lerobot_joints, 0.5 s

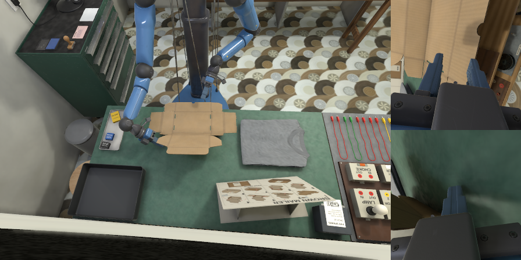R joints 10 32 54 48 -84 -11, 652 -147 25, 18 72 -66, 2 -68 -73, 0. L joints -42 -41 129 -30 -36 -39, 335 73 50, 79 -31 -54, -57 -4 -82, 40. Torso joints 653. Base. Camera 1070 141 1088, -44 -9 -90, -8 100 -6
{"right_j1.pos": 9.9, "right_j2.pos": 32.3, "right_j3.pos": 54.2, "right_j4.pos": 48.5, "right_j5.pos": -84.4, "right_j6.pos": -10.6, "right_grip.pos": 0, "left_j1.pos": -42.3, "left_j2.pos": -40.5, "left_j3.pos": 128.6, "left_j4.pos": -30.3, "left_j5.pos": -36.1, "left_j6.pos": -39.1, "left_grip.pos": 43, "t1.pos": 653.2, "forward.pos": 0.0, "left.pos": 0.0, "turn_left.pos": 0.0}

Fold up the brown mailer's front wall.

{"right_j1.pos": 9.9, "right_j2.pos": 32.2, "right_j3.pos": 54.2, "right_j4.pos": 48.4, "right_j5.pos": -84.4, "right_j6.pos": -10.6, "right_grip.pos": 0, "left_j1.pos": -45.7, "left_j2.pos": -40.4, "left_j3.pos": 124.4, "left_j4.pos": -36.6, "left_j5.pos": -34.5, "left_j6.pos": -31.6, "left_grip.pos": 43, "t1.pos": 653.2, "forward.pos": 0.0, "left.pos": 0.1, "turn_left.pos": 0.0}
